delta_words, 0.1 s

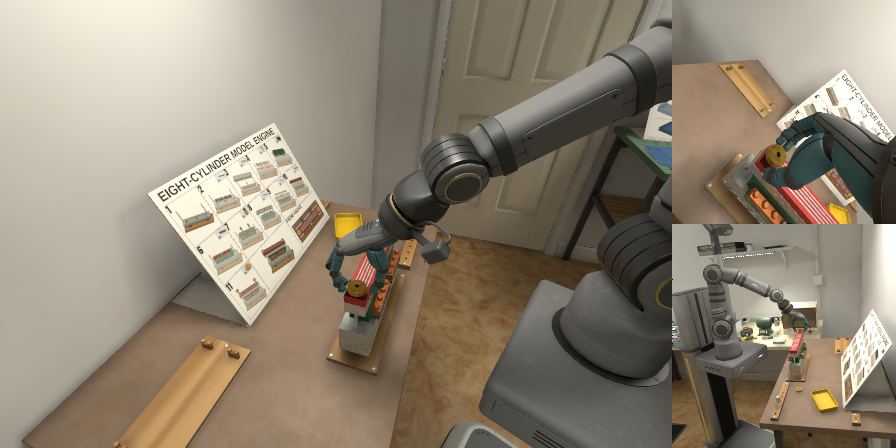R 30 349 372, 2 100 -1, -97 2 25, 34, tips 13 16 104, 20 63 106, 6 63 105. Base. Camera 521, -1 54 84, 100 1 0

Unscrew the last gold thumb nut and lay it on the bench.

R left 2 up 1 away 2 cw 26 tipleft 1 open 1t500500500i500500500m500500500 B500500500
